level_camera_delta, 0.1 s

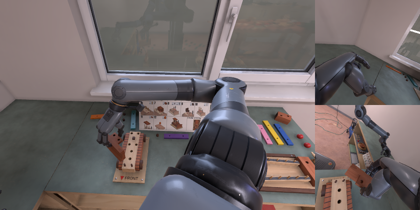R -179 507 356, 1 100 1, -68 1 -73, 38, tips 17 19 123, 26 73 124, 6 73 124, -14 42 57. L -553 592 148, 57 46 68, 71 15 -69, 35, tips 17 -11 123, 27 -81 125, 6 -44 75, -13 -41 67. Base. Head -58 42. Camera 727, 0 67 74, 100 0 0

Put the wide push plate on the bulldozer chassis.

R510502484500481499485t503526494i499487497m500487496r500500500 L500500500500500500501t500501500i500500500m500500500r500500500 B500500500
